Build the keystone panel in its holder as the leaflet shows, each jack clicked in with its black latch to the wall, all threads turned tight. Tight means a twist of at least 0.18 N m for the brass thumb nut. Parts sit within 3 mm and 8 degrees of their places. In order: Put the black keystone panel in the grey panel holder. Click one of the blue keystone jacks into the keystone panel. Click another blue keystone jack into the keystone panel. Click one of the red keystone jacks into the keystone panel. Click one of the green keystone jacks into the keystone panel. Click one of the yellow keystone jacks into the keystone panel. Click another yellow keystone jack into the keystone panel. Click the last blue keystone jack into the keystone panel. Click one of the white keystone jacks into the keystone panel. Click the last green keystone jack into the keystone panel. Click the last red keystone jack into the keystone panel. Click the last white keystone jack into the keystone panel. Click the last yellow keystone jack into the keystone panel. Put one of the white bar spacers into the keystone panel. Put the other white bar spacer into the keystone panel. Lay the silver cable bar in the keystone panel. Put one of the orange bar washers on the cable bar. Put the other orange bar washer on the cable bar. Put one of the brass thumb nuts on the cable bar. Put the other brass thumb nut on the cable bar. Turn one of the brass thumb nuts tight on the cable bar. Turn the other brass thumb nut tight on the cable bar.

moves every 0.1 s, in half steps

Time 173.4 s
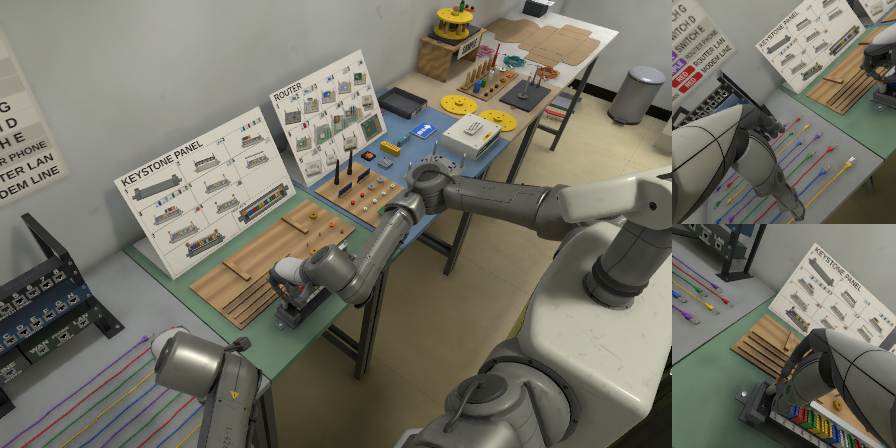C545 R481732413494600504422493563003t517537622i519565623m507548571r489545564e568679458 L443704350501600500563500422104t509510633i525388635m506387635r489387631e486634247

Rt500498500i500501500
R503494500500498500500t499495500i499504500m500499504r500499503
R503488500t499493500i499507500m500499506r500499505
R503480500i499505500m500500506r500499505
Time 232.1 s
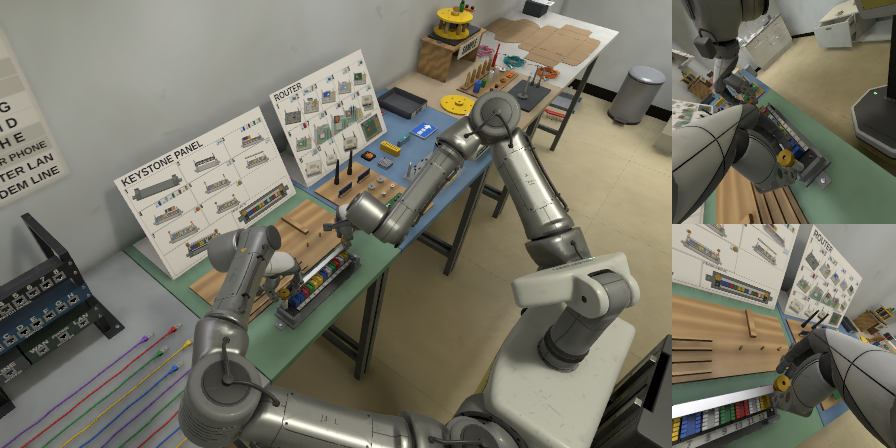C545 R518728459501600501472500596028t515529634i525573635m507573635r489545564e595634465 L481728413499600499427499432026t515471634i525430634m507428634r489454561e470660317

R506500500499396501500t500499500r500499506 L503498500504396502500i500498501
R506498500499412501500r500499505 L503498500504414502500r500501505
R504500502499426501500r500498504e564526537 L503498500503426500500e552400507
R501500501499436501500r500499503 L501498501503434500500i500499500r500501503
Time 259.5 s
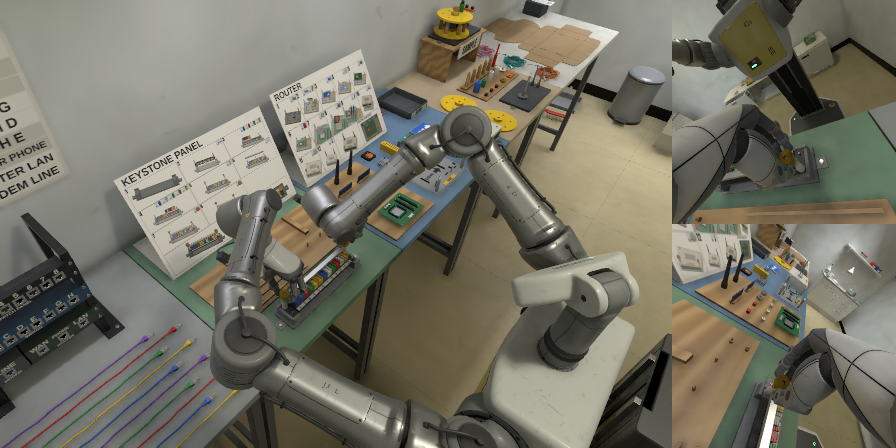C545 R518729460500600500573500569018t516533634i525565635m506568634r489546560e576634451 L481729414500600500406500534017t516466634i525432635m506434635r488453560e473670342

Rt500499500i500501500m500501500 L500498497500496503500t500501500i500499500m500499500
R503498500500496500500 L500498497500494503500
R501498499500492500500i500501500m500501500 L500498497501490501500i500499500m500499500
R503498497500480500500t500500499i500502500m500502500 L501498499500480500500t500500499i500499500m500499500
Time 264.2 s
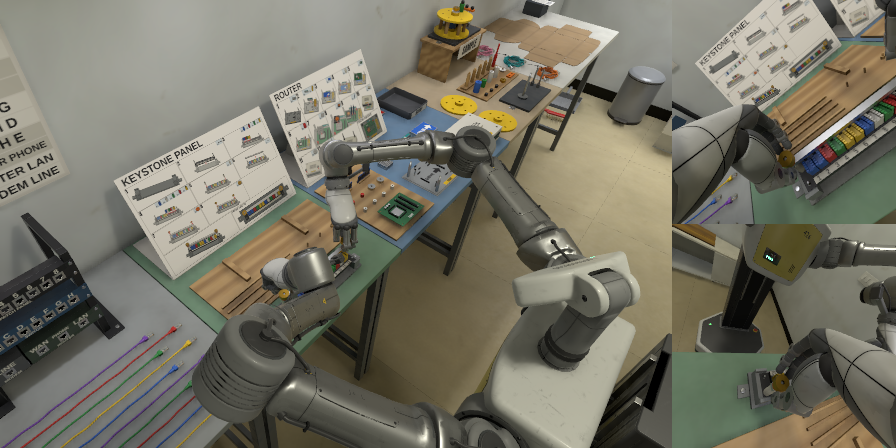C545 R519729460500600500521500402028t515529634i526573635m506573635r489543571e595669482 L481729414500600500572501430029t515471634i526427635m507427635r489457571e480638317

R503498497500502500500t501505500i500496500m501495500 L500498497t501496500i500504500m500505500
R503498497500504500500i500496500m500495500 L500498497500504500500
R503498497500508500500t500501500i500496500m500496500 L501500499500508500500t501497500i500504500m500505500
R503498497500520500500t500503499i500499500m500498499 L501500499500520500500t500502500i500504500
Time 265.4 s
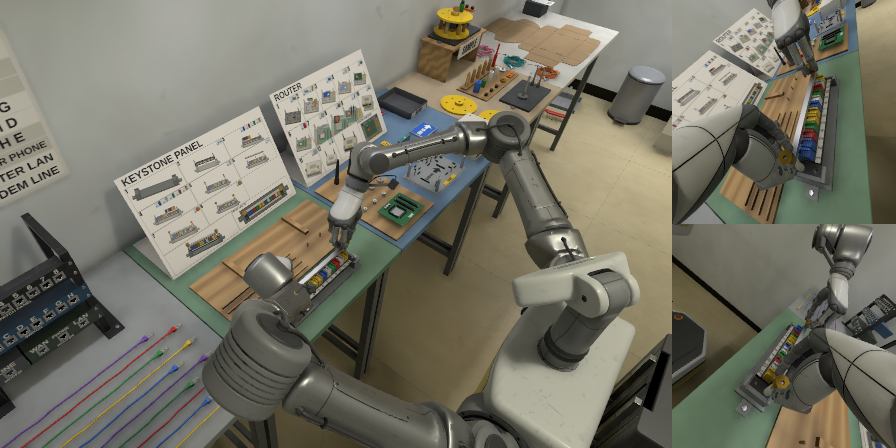C545 R519729460500600500443500418017t516534634i525566634m506568635r489544564e615660486 L480729414500600500498500400017t516466634i526433635m507433635r489457565e485630315

R503498497501532501500t501517494r500501497 L503496500500530503500t501483495m499510496r500499497
R499498496500540500500t501517494r500501497 L503498497500538500500t501483495r500499497
R499498496501556499500t501517495e521450484 L502500496499556499500t501482494i499507498
R497498497503570500500t501517495r500501499 L502498496499572499500t501482494m500509496r500499498
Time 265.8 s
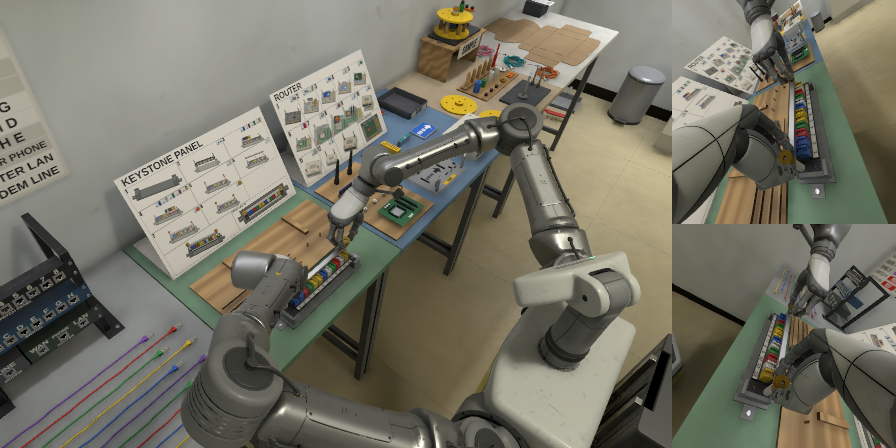C545 R519729460501600500418501442017t516534634i525566634m506567635r489545561e620653484 L481729414499600500465500406016t516467634i526434634m506434635r489456562e477642310

R500498497501572501500t500517495r500502499e504408456 L503496495499574499500t501482494e453600510
R501496499500564503500t500518495e492414451 L503496497501566499500t501483494r500499499
R503496497501556501500t500518495m500492497e493448468 L503496497500558500500t501483494r500498499
R503498495500554500500t500518494e505504503 L503498497499556499500t501483494
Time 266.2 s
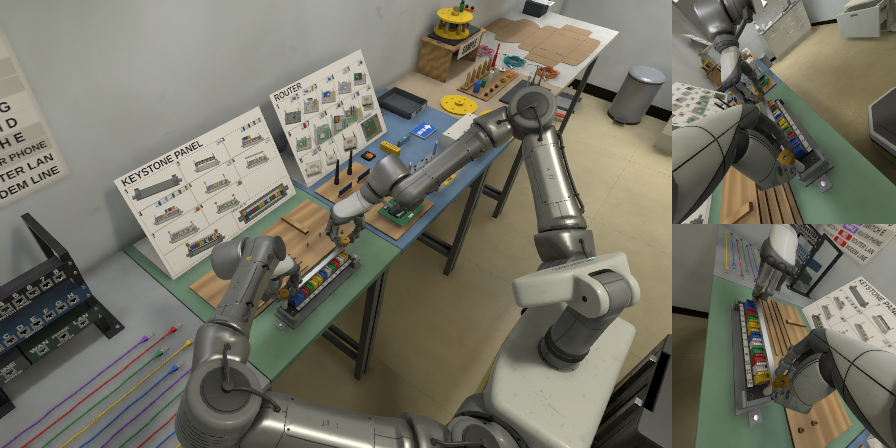C545 R519729459501600500401501484017t516533634i525566634m506567635r489547560e621637476 L481729414499600501427500431016t516466634i526434634m506434635r489454560e470658313

R502500496500564500500t500517494e514554533 L503498500497566500500t501483494
R500500500501586501500t500518494 L503498500499586501500t501483495
R499498501500604503500t500518495 L501498499499602501500t501482495i498506499e506542601
R497498500500610503500t500517495 L502498496497610500500t501482495
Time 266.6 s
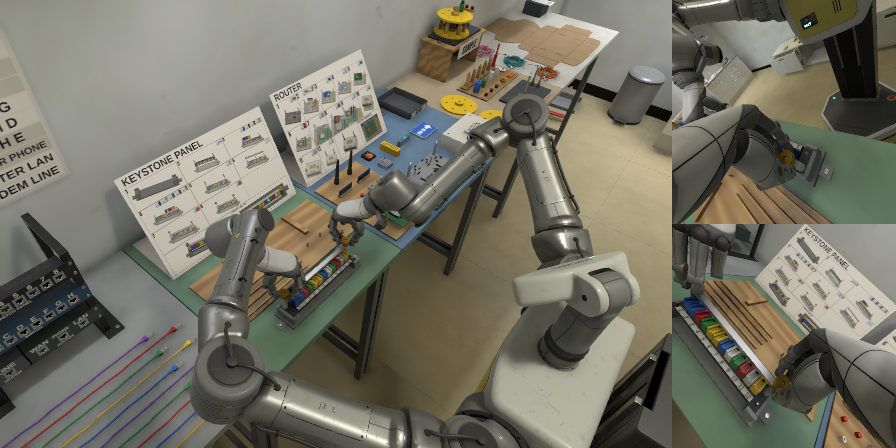C545 R519729459500600499411501545017t516534634i526566634m506567635r489547560e621645481 L481729414500600501401500487016t516467634i526434635m506434635r489453560e469667327

R499498499501602501500t500517495 L502498496497602500500t501482494
R499498499503582500500t500518494 L503500497496582501500t501483494e524518585
R500496500501554499500t500518494 L503498497497554503500t501483494i499507497e522498558
R503496500501526499500t500518494i499496499m500491496 L502496496497526503500t500483494
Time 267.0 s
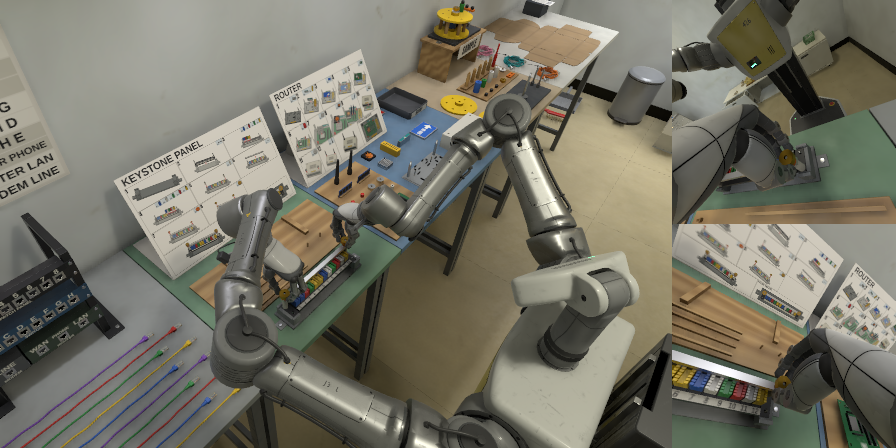C545 R518729459499600499443500582016t516534634i525564634m506568635r489547560e608643477 L481729414501600501407500537017t516467634i525433635m506434635r489453560e473670342

Rt499518494m500490496 Lt500482494m500508496
Rt499518494 Lt500483495
R503498503501502499500t499518494 L500498494t500483495
Rt499518494 Lt500483495
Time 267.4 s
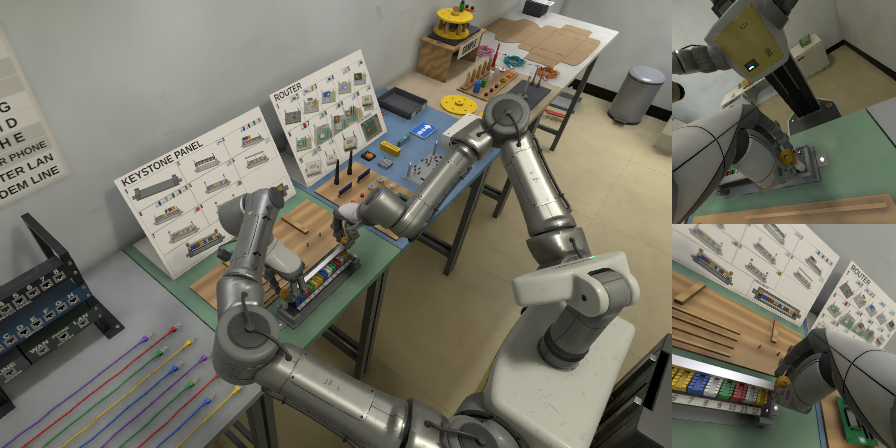C545 R518729459499600500445500583016t516534634i525564634m507568635r489547560e607642476 L481729414500600500408500538017t516467634i525432635m506435635r489453560e474669343

Rt499518494 Lt500483495
R504498502t499518494 Lt500490498i499505499m500504499
Rt499518494 Lt500499500i500501500m500501500
Rt499518494 L499498493499498501500t500501500i500499500m500499500
Rt499517494 L499498493499494501500
Rt499517494 L500498494499488501500t500500499i500499499m500499499
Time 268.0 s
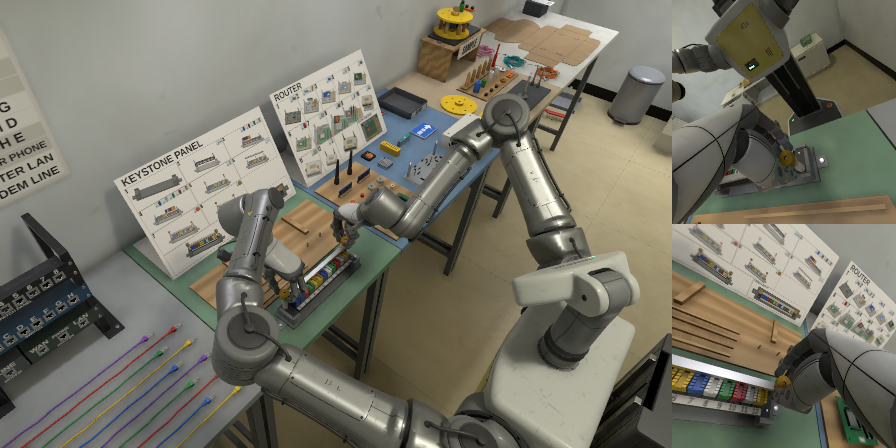C545 R518729459499600500445499583016t516534634i525564634m507568635r489547560e607642476 L481729414500600500407500537021t515469634i526432635m506433635r489453560e474669343

Rt499517495 L502498496500474500500t500500499i500498500m500499499
Rt499517495 L500498497501452501500t500502499i500497500m500497499e489490467
Rt499517495 L500498497501426501500t500502500m500497500
Rt499517495 L502498496500408500500t500501500e484478421
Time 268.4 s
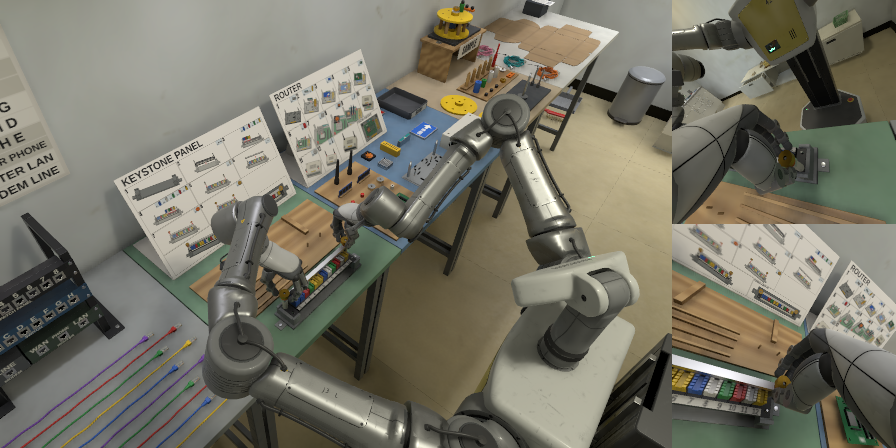C545 R518729459499600500445500583016t516534634i525564634m507568635r489547560e607642476 L481729414499600500400499504025t515471633i526429635m506430634r489453560e471667335

Rt498517495 L502498496501400499500m500498500r500501503
Rt498517494 L501496499503400500500t500500501i500499501m501498501r500501505e495460413
Rt498517494 L501496499503400500500r500501506
Rt498517494 L503496497503406500500m501499501r500501506e514440437
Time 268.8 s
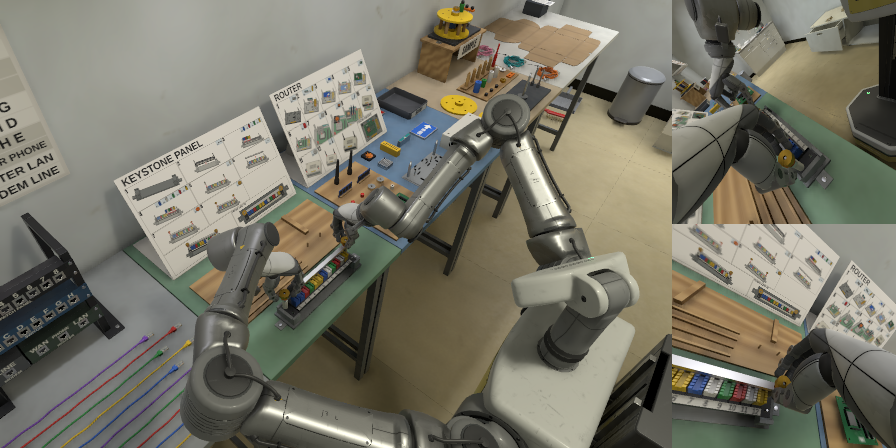C545 R518729459499600500445500583016t516534634i525564634m507568635r489547560e607642476 L481729414499600499422499438028t515472634i526427636m507428635r489454565e470658317

Rt498517494 L504498499503422500500r500501505
Rt498517494m500489495 L504496499503444500500i500499500r500502504
Rt498517494 L503498500503468500500
Rt498517495i499497499 L501498499500486500500
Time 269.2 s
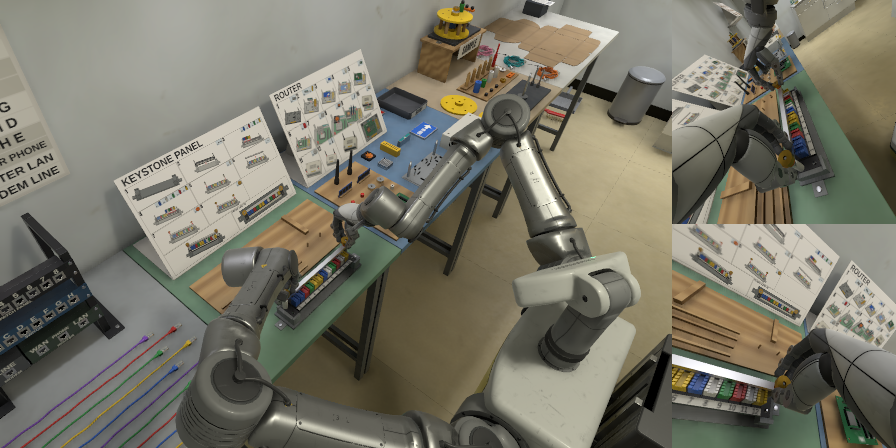C545 R518729459499600500445500583016t516534634i525564634m508568635r489547560e606642476 L481729414500600500455500411028t515472634i526427636m507427636r489456571e474648310

Rt498517495 Lr500500501
Rt498517495
Rt498517494m499489496 L503498500501500501500
Rt498517494
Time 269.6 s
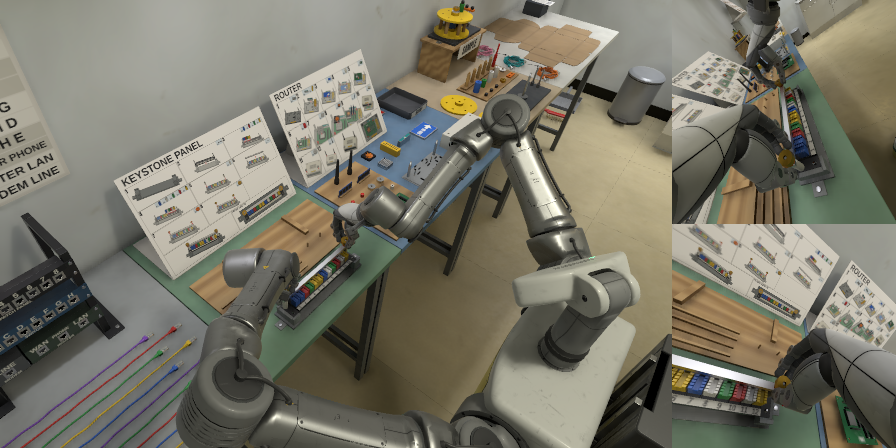C545 R518729459499600500445500583016t516534634i525564634m507568635r489547560e606642476 L481729414500600500457500410029t515472634i526427636m507427636r489456571e474647310

Rt498517494
Rt498517494 Lt501496500i500504500m500504500
Rt498517494 L501498501500502500500t501494500i500506500m500506500
Rt498517494 L501498501500504500500i500506500m500506500
Rt498517495m499489495 L501498501500504500500t500499500i500502500m500501500
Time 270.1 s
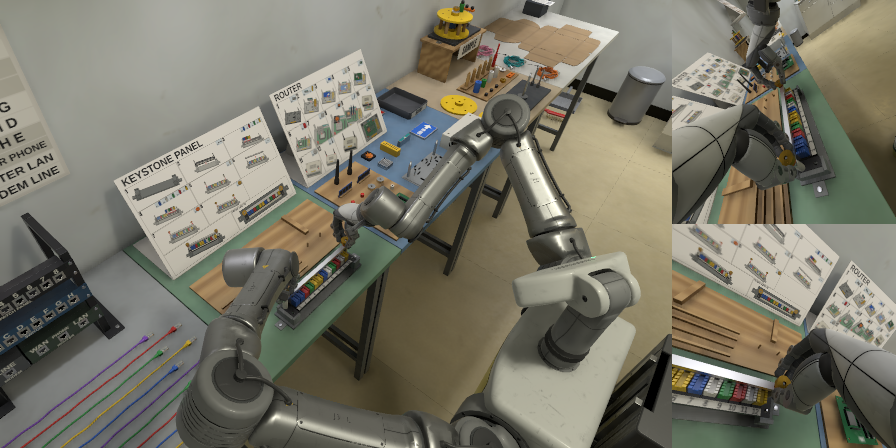C545 R518729459499600500445500583016t516534634i525565634m507568636r489547560e606642476 L481729414500600500455500411020t515468635i526431636m507432636r489456571e474648310

Rt498517495 L503498500500508500500t501488496i499506498m500505497r500500499
Rt498517495 L503498500500518500500t503475490i498512495m499511494r500500497
Rt498517494 L503498500500536500500t504464484i497517493m499516492e486536520
Rt498517494 L503498500499558501500t504465484i497517493r500500497
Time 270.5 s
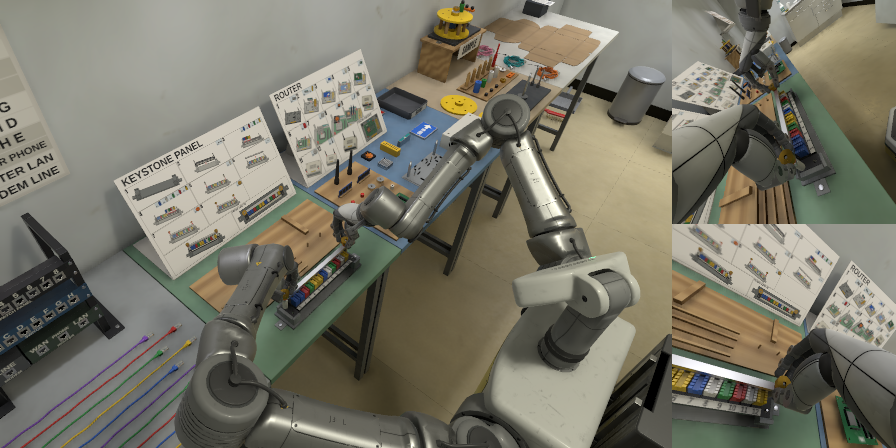C545 R518729459499600500445500583016t516534634i525564634m507568635r489547560e607642476 L480729414500600500443500418016t516465633i525432635m507434634r489456569e472652312

Rt497517494 L504498502499574501500t504464484i497520493m499516493r500500497
Rt497517494 L504498502499580499500t504464483i498521492r500500497e488558564
Rt497518494 L506498500499582499500t504464483i498523491m500513494r500500497
Rt497518495 L507498499500582500500t504464483r500499497
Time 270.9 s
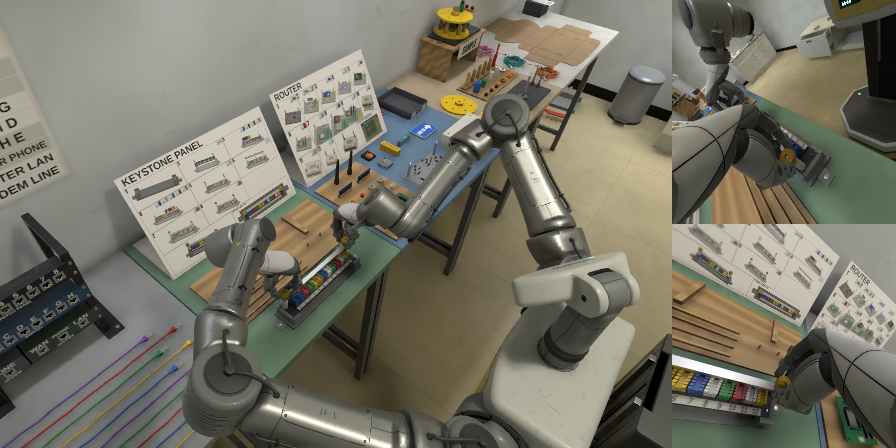C545 R518729459499600500445500583016t516533634i525564634m507568635r489547560e607642476 L480729414500600500409500459014t516464633i527432635m506437634r489456565e469663323

Rt497518495 L507498499499582501500t503464483r500499497e510532584
Rt497518494 L506498498499584501500t503464483r500499497
Rt497518494i500499500 L504498496496580501500t503465483e522518585
Rt497519494m500492497 L502500493496568501500t503466484m499506496r500499498
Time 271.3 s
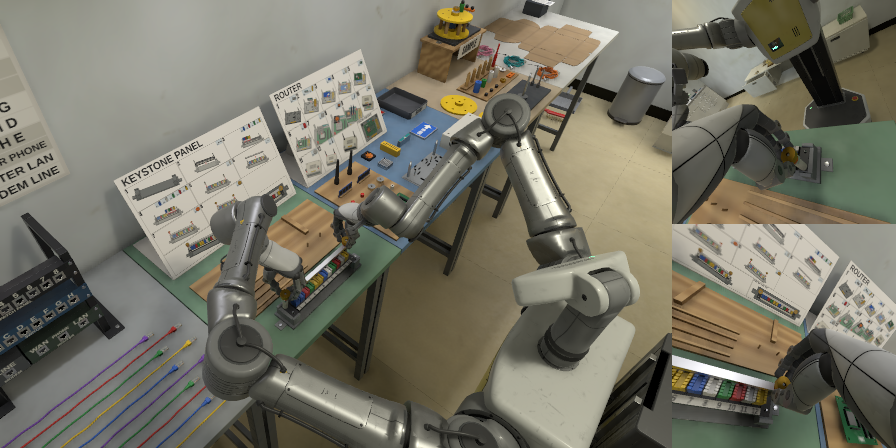C545 R518728459499600500445500583017t516532634i525564634m507566634r489547560e607642476 L481729415500600501401500517011t516463633i527431635m507442632r489455562e472668338

Rt497519494 L501500492497550503500t503468485m499504498
R503500503t497519494 L501498492499526501500t502469486m500502499r500498499
Rt497519494 L499498493499510501500t502469486m500501500
Rt497519494 Lt502470487m501500500
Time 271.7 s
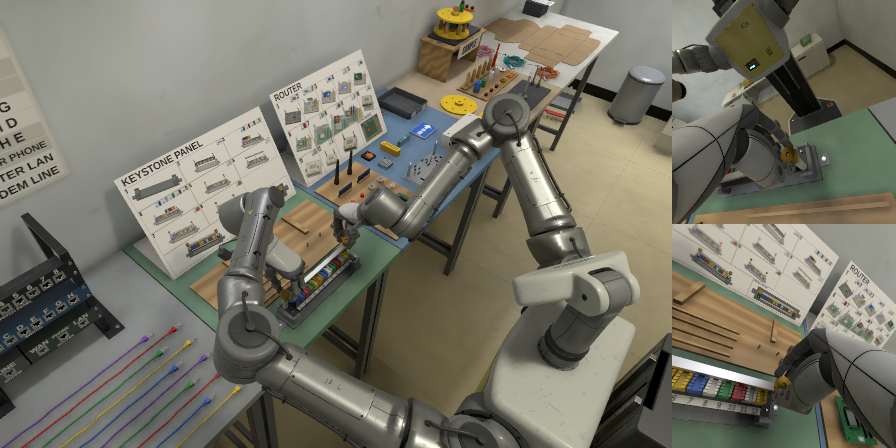C545 R518728459499600500445500583017t516532634i525564634m507567635r489547560e607642476 L481729415501600501408500538011t516463633i526430636m506443632r489453560e474670344

Rt497519494 Lt502471488i496523492
Rt498511497m500496498 Lt501484494i498513496
R504500504501498499500t500501500i500499500m500499500 L499498490499498501500t500498500i500501500m499500500
R504500504501496499500t500499500i500501500m500501500 Lt500501500i501500500
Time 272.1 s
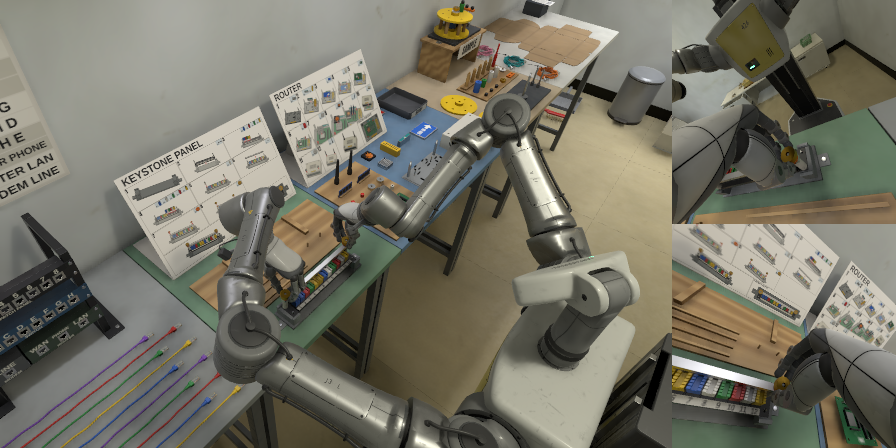C545 R518728459499600500444499583019t515530635i525564634m507567635r489547560e607642476 L481729415501600500407500537013t516464633i526429636m505443632r489453560e474670344

R504500502500496497500 L499498490500498503500i500499500m500499500
R503500500499488499500t500501499i500502500m500502500 L498500491500498503500t500500499m501498500
R501498499500474500500i500502500m500502500 Lt500500499i500499499m501497500
R501500499500452500500t500499499i500504500m500504500 L499498493499498501500t499503499i500496499m500493500
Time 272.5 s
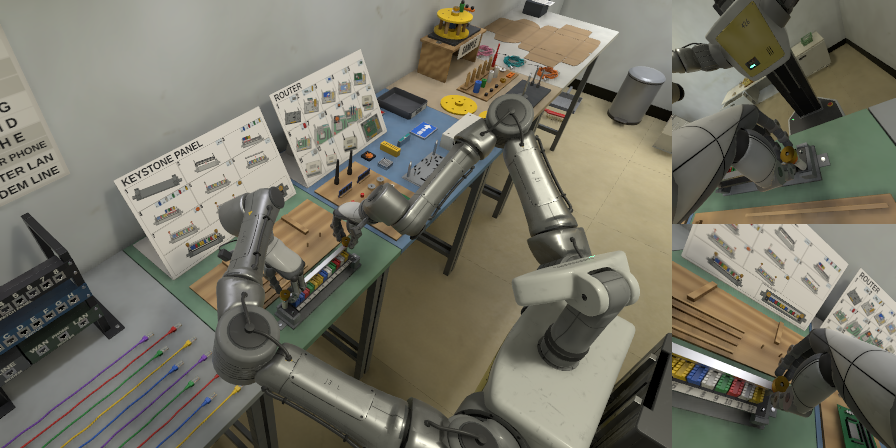C545 R518729460500600500433500575024t515528634i525566634m507569635r489547560e610643477 L481729415500600500407500537015t516466633i527427636m506442632r489453560e474670343

R501498499500426500500e558522526 L499498493499496501500t499507500i499495499m501485502r500502505
R501498499500408500500 Lt499506501i499497500m502482503r500503507
R504498499500400500500e556510515 L499500493500496500500i499500500m502483504r500503507
R503498497500404500500t500501500i500502500m500501500r500499503 Lt500501501i500502500m501495502r500501505
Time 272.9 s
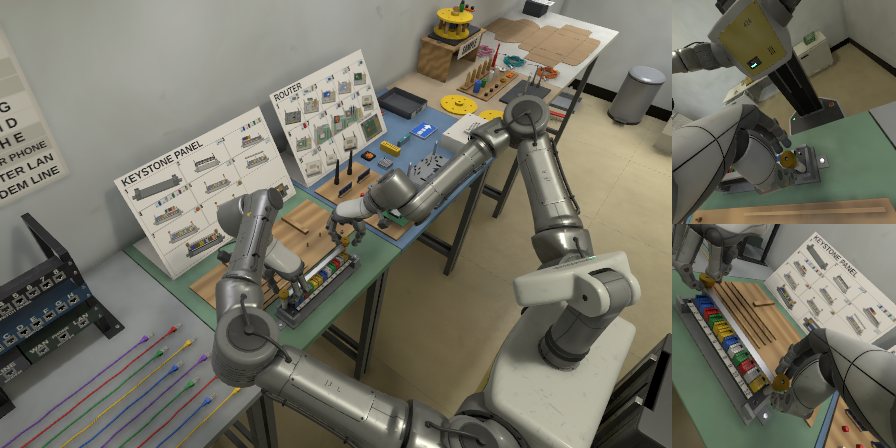C545 R519729460501600501402501519028t515527634i525569634m507572635r489547560e622646482 L481729414500600500406500534033t515472633i526424635m507423635r489456568e473670342

R500496500499418501500r500498505 Lt500500501i500503500m500502501r500500504
R499496501499430501500i500502500r500498505 L500498497i500503500r500500503
R499496501500436503500i500502501r500499505e490506501 Lm500503500
R500498497500440503500m499501501r500499505
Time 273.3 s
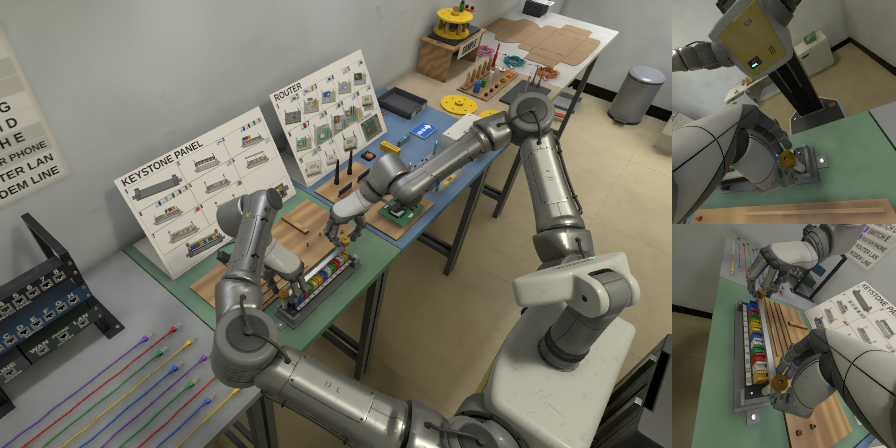C545 R518729460500600501405500469029t515527634i526572635m507572635r489545567e623643480 L481729414500600500406500534029t515472634i526427635m507426635r489456571e473670342

R502498496500448500500r500499505
R503498497499466499500t500501500
R502498496499484499500
R502498496500494500500
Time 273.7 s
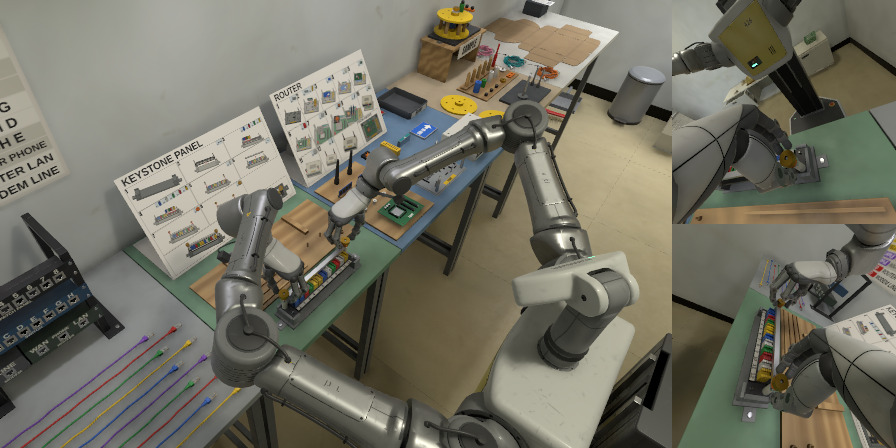C545 R519729460500600500414500450029t515528634i526573635m506573636r489544571e622651484 L481729414500600500406500534029t515472634i526427635m507427635r489456571e473670342

hold
hold
Rr500500501
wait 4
R500498494500502500500t500502500i500497500m500497500 Lt500497500i500502500m500503500
R501498492t501504501i500495500m500494500 Lt501495500i500504500m500505500
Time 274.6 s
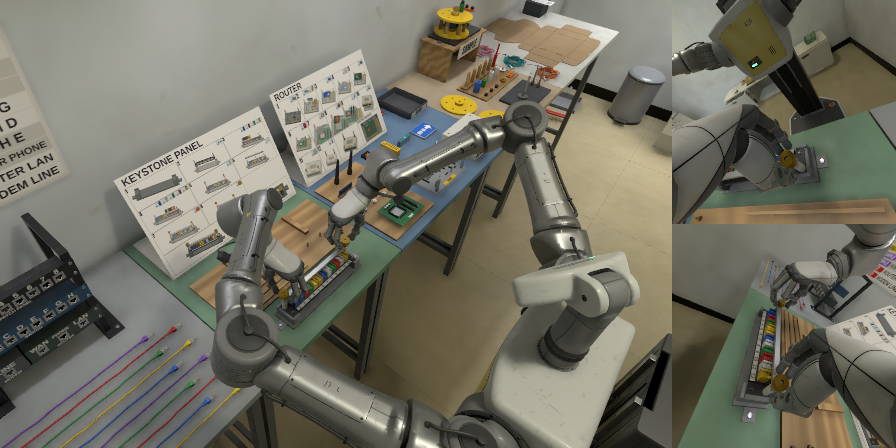C545 R519729460500600500414500450028t515529634i525572635m506573636r489544572e622651484 L481729414500600500406500534028t515471634i526427635m507427635r489456571e473670342

R502498493500504500500i500495500 Li500504500m500505500
R502498496500506500500t500499500i500495500m500494500 Lt501496500i500504500m500504500
R500498497500514500500t500505498i500498499m500498499r500500499 Lt500496499i500501500m500502499
R500500497501526499500t502517495i499494498m500494497r500500497 Lt502481494i499507498m499507497r500500498
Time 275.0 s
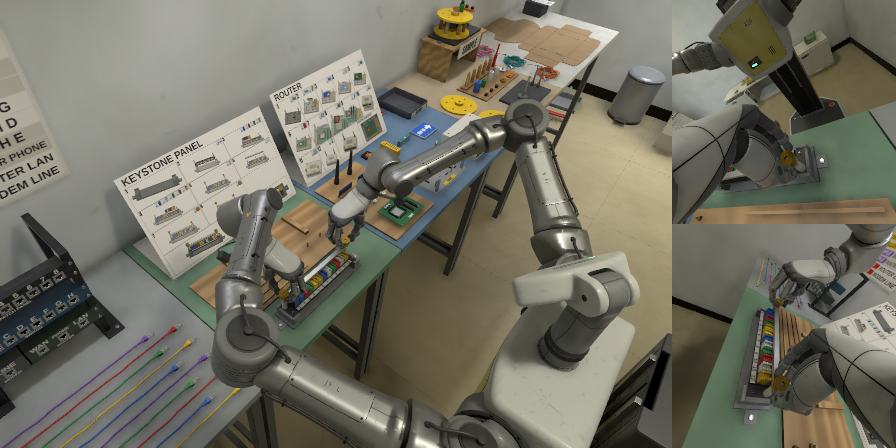C545 R518729459500600500411500455020t515530634i526566635m507567636r489544571e623649483 L481729414500600500406500534020t515468635i526431635m507433635r489456571e473670342

R501498499503542500500t502520494i499494497m500493496 Lt504468486i498514494m499514493r500500497
R502498496500554500500t502520494i499493498m500491496r500500497e499472487 Lt504463483i497518493m499516492r500500497
R500498494500564500500t502522493i498491497m499488495r500500497e504506504 Lt504463483i497520493m499516493r500500497
R500500497500572500500t502526491i498490497m499486494r500500497 Lt504464484i497520493r500500497
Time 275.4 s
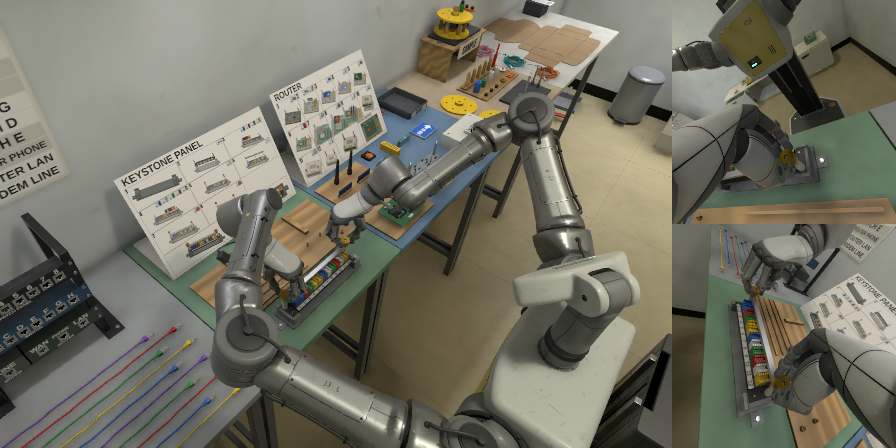C545 R519729459501600500401501489017t516533634i525564634m507568635r489544567e623644481 L481729414500600500406500534015t516465633i526432635m507435634r489456568e473670342

R499498499500576503500t502528489i498490496m499485493r500500497 Lt504464484r500500497
R499496499500578503500t503531487i498489496m499483492r500501497 Lt503468486i497515494m500512494r500500497
R499496501501574501500t503533485i498489495m499480490r500501497e459502496 Lt502476491i497511496m500508496r500499497
R498496504501564501500t503533485m499478489r500501497 Lt501482494i498508498m500505498r500499497
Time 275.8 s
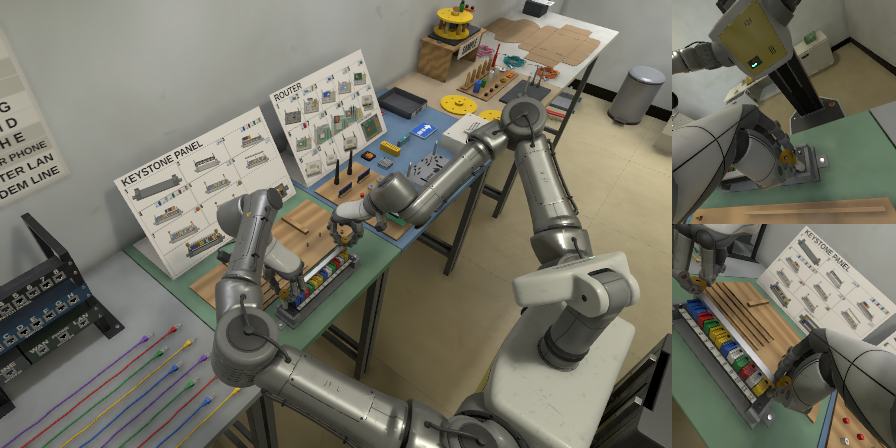C545 R518729458500600499409500541012t516536633i525559633m506569635r489545563e619647482 L481729414500600500406500534015t516466634i526433635m506435634r489456564e473670342

R500496506503544500500t503534484i498490496m500475488r500501497 Lt500486496i498506499m500504499r500499497
R501496504t503535484 Lt500488497i499505499m500503499r500499498
Rt503535484r500501499 Lt500490497i499505498r500499499
R502496506500504500500t502534484i498493497 Lt500490497m501502499r500498499
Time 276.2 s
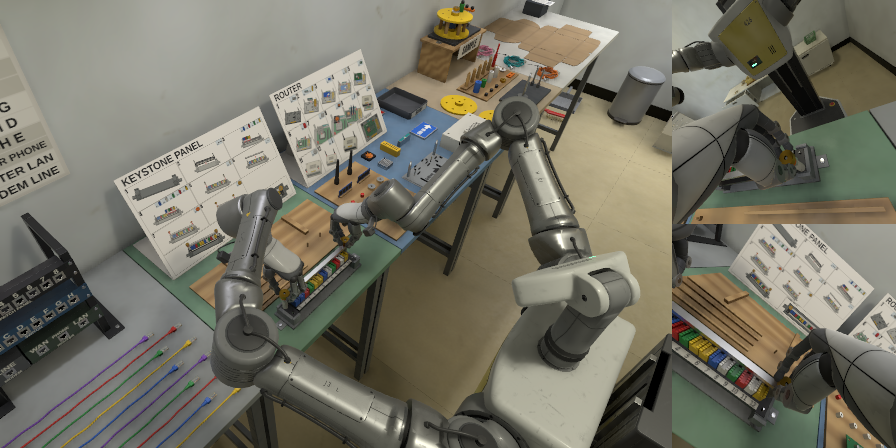C545 R518729458499600500418499557009t516537633i525557632m499567635r489546561e615647481 L481729414500600500406500534017t516467634i526432635m506435635r489455561e473670343

Rt502534484m507476488 Lt500490497
Rt501533485i498494498m507477488 Lt500484495i499507498m500505498
Rt500530487i499495498 Lt501476491i498512496m499509496r500500501
Rt500515495i499497499m504488495 Lt502471489i498514495m499511495
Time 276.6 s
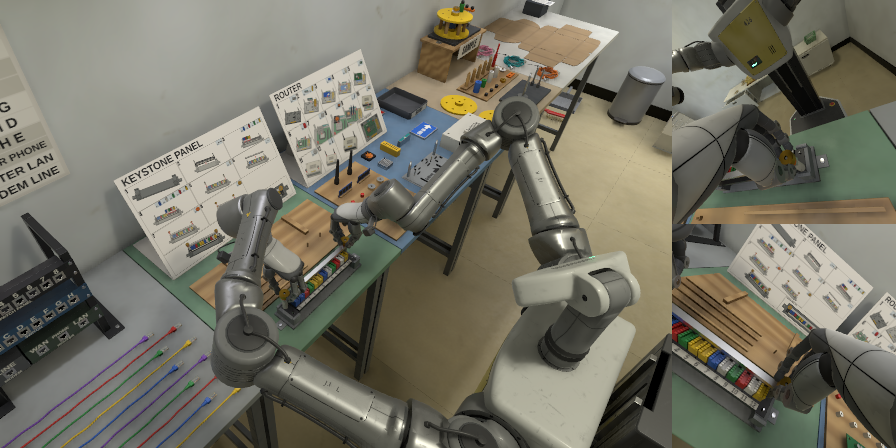C545 R518729458499600500418499558009t516537633i524557633m499567635r489546561e615647481 L481729414500600500406500534017t516466634i526432635m506435635r489453560e473670342

Rt500501500i500500499m501500500 Lt502471489i498515495m500512495
Rt500500499i500501500m500501500 Lt502471488
R504498504t500500499 Lt502471489i497514495r500500499
Ri500501500m499500500 Lt501474490i497512496m500510496
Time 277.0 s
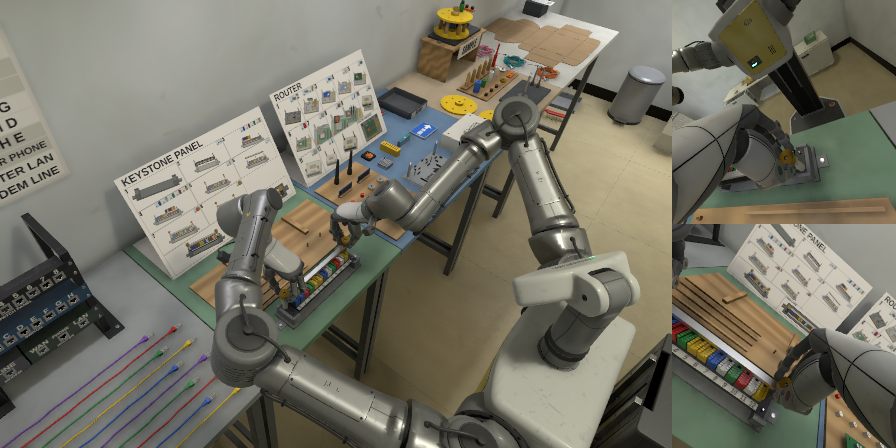C545 R518729458499600500419499558014t516534633i525558633m500569636r489546561e615647481 L481729414500600500406500534015t516466634i527433635m507435635r489453561e473670343

Rt500499500i500503500m500501500r500500501 Lt501477492i497511496m500508496
Rt499495500i500508501m500506500r500499502 Lt500481493i498509497m500506497
Rt499494501i500513502m504507500r500498505 Lt500483495i498508498m500505498
Rt499494501i500514502m504504500r500499506 Lt499485495
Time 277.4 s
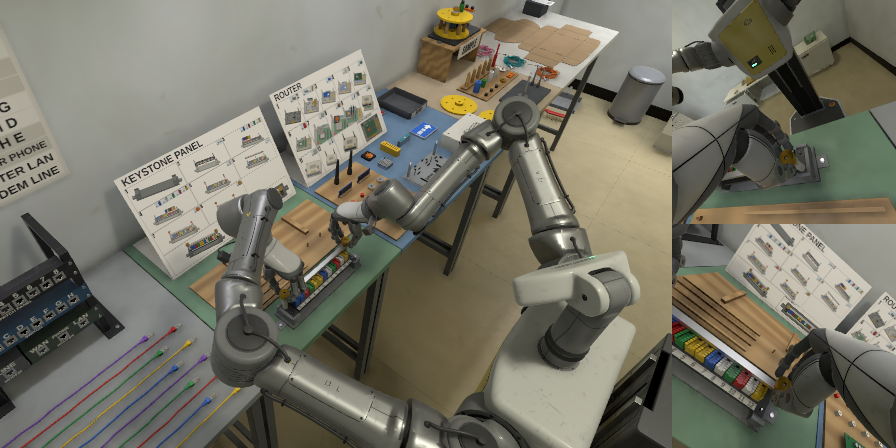C545 R518729459499600500419499558025t515530633i525567634m500574636r489545563e616647481 L481729414500600500406500534016t516466634i526432635m507435635r489453560e473670342

Rt500498501i500508502m505500500r500499506 Lt500483495i498509497
R501498499500498500500i500502501m504498500r500499505 Lt500483495
R503498500t500501500i500498500r500499504 Lt500483495
R503498500500496500500 Lt500482494m500506498
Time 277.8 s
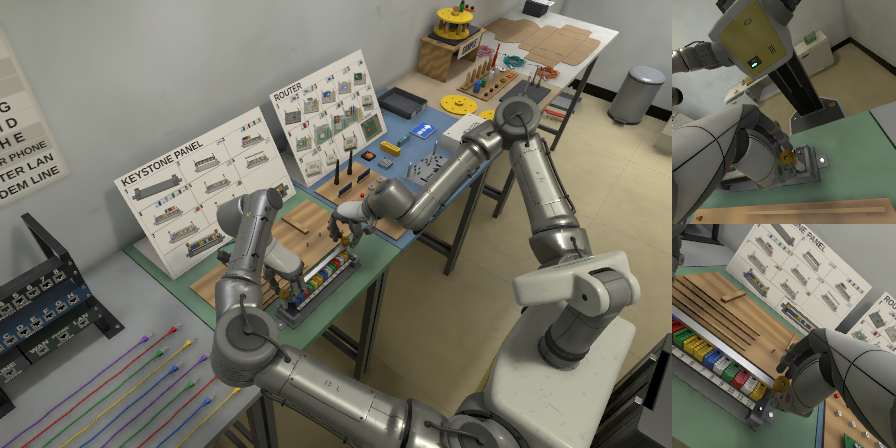C545 R518729459499600500418499558030t515528634i525574636m506573636r489544570e616647481 L481729414500600500406500534017t516466634i525432635m507435635r489453560e473670342

R503498497501494499500 Lt500481494i499510497
R501498499501486499500 Lt500481494
R500498497500472500500 Lt500480494m500507497
R501498499500456500500e528504507 Lt499481494i498510497
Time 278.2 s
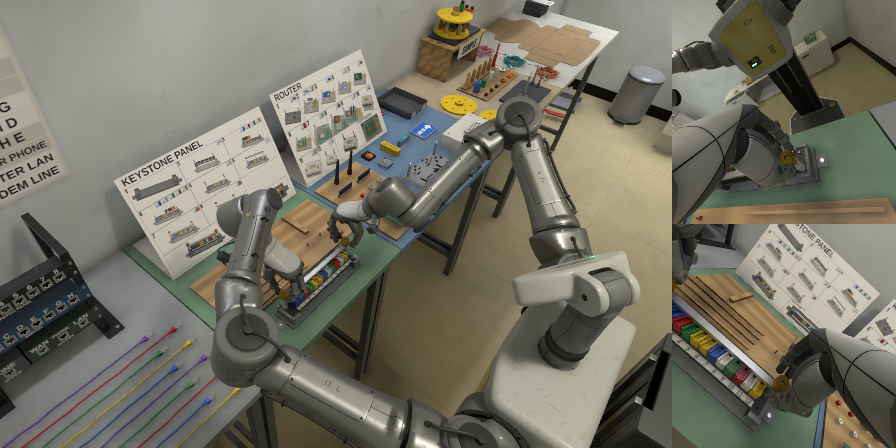C545 R518729459500600500412500548029t515528634i525573635m506573636r489543571e618647482 L481729414500600500406500534016t516466634i526432635m507435635r489453560e473670342

R503498497500446500500 Lt499482494m500506497
R501496499499446501500 Lt499483495i498509497m500506498
R501498499499454501500 Lt499484495m500505498
R501498499500468500500 Lt499484495
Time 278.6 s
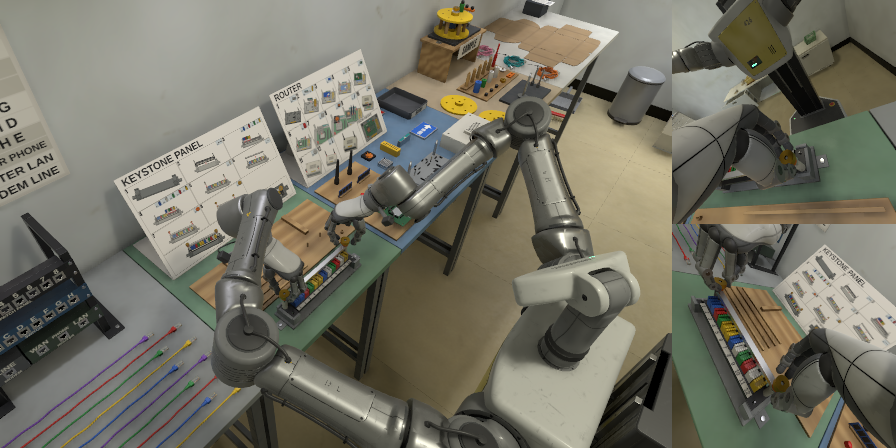C545 R518729459500600500401500513029t515528634i525573635m506573636r489543571e624647483 L481729414500600500406500534017t516466634i526432635m507435635r489453560e473670342

R500496497500482500500 Lt499484495
R500498497500492500500 Lt499484495i498508497
Lt499484495
Lt499484495
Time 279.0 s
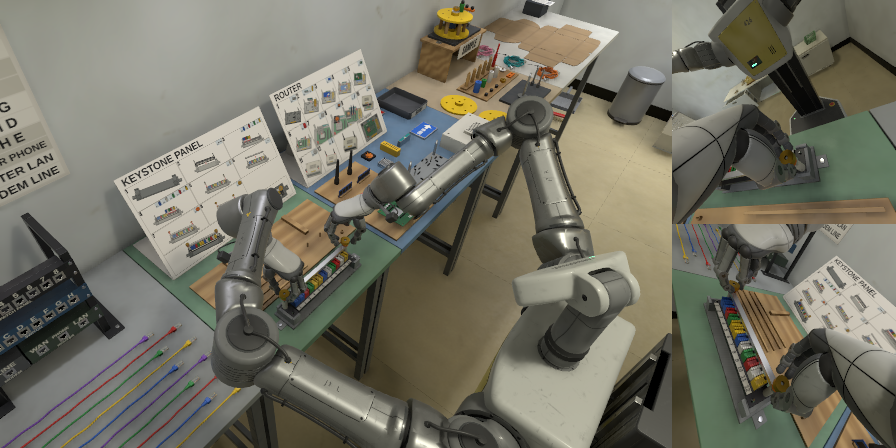C545 R518729460500600500400500505029t515528634i525573635m506573636r489543571e624647482 L481729414500600500406500534017t516466634i525432635m507435635r489453560e473670342

Lt499482494i498510497m500506498
Rm500499500 Lt499479493i498511497m499507497
Rt501503500i500497500m500495499 Lt499479493
R503498497500502500500t501505500i500496500m500494499 Lt499479493
R504498499500504500500i500496500m500495500 L502498496t499480493
R501498499500504500500t501504500i500496500m500496500 Lt499481494
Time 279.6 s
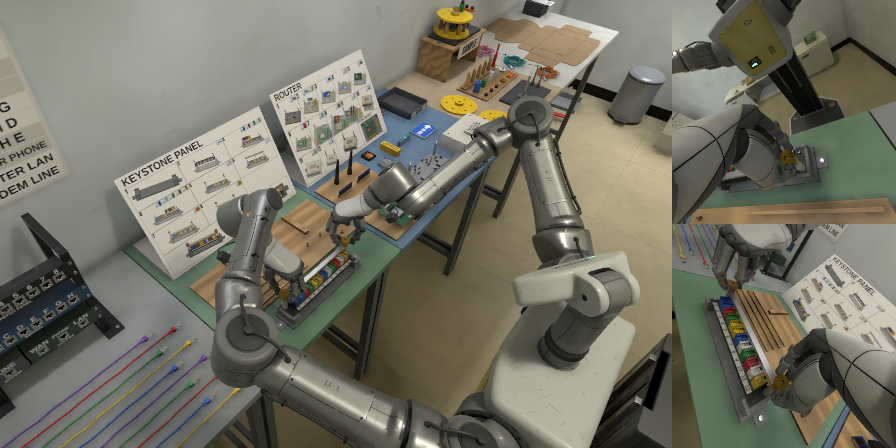C545 R519729460500600500400500506021t515532634i525569635m506568636r489543571e625647482 L481729414500600500406500534016t516466634i525432635m506435635r489453560e473670342

R500498497500510500500t500499500i500496500m500501500 Lt499482494i498510497m500506498
R500498497500520500500t501510498i500496499m500495498e489500499 Lt498482494
R501498499500538500500t503528490i498489496m500487494r500500497 Lt498483494i499509497m501505498
R501498499500556500500t504533486i498486494m499484492 Lt498483495
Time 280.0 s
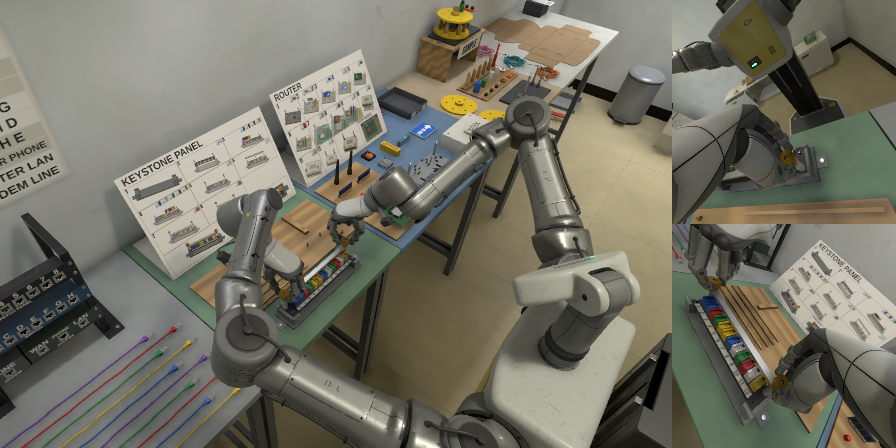C545 R519729460500600499404500526016t516534634i526567635m507566634r489544570e623647482 L481729414500600500406500534017t516466634i526432635m507435635r489453560e473670342

R500498497500562500500t503531487m499486494r500500497 Lt498483495
R499496496503558500500t504534484i497483493m499486493r500500497e455492489 Lt498483494
R498496494503540500500t504538481i496481492m500484492r500500497 Lt498483494
R496496493t505541478i496478491r500500497 Lt498483494m500504498
